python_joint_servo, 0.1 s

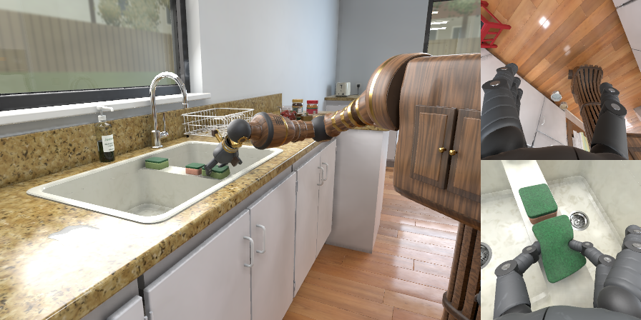R joints 0 67 107 22 -96 162, 477 -665 198, 17 -70 -70, -89 -41 19, 40, tips 0 -37 145, 23 98 133, 0 21 143, -23 98 133. L joints -12 140 121 -49 56 -67, 435 370 329, 0 0 -100, 0 -100 0, 126, tips 0 76 145, 23 -74 147, 0 -74 147, -23 -74 147. Torso joints 661. Camera 731 478 532, -28 -93 -25, -96 29 -2
right.servo_j([-0.003, 1.173, 1.868, 0.381, -1.672, 2.819])
right.gripper.move(0.040)
right.move_thumb(0.000, -0.037, 0.145)
right.move_index(0.023, 0.098, 0.133)
right.move_middle(0.000, 0.021, 0.143)
right.move_ring(-0.023, 0.098, 0.133)
left.servo_j([-0.201, 2.449, 2.114, -0.856, 0.976, -1.162])
left.gripper.move(0.126)
left.move_thumb(0.000, 0.076, 0.145)
left.move_index(0.023, -0.074, 0.147)
left.move_middle(0.000, -0.074, 0.147)
left.move_ring(-0.023, -0.074, 0.147)
torso.move(0.661)

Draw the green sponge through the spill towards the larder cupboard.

right.servo_j([-0.002, 1.171, 1.867, 0.381, -1.671, 2.817])
right.gripper.move(0.000)
right.move_thumb(0.000, -0.015, 0.140)
right.move_index(0.023, 0.092, 0.138)
right.move_middle(0.000, -0.003, 0.135)
right.move_ring(-0.023, 0.092, 0.138)
left.servo_j([-0.202, 2.451, 2.113, -0.854, 0.976, -1.163])
